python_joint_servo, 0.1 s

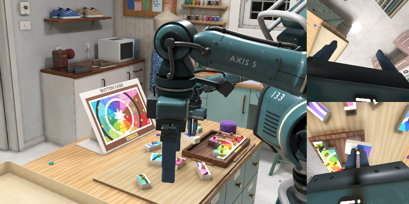R joints 102 88 -117 109 -94 76 -50, 357 -449 979, 0 0 -100, 95 -32 0, 10. L joints -4 122 18 91 123 -101 11, 372 451 1290, 0 0 -100, 0 100 0, 110. Torso joints 487. Base. Camera 328 1016 1569, 13 -95 -30, -99 -15 2
right.servo_j([1.788, 1.536, -2.039, 1.908, -1.647, 1.333, -0.869])
right.gripper.move(0.010)
left.servo_j([-0.074, 2.129, 0.322, 1.584, 2.143, -1.762, 0.186])
left.gripper.move(0.110)
torso.move(0.487)
base.move(0.000, 0.000, 0.000)

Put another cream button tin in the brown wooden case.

right.servo_j([1.865, 1.751, -2.077, 1.972, -1.704, 1.394, -1.202])
right.gripper.move(0.000)
left.servo_j([-0.073, 2.131, 0.323, 1.583, 2.144, -1.764, 0.185])
torso.move(0.486)
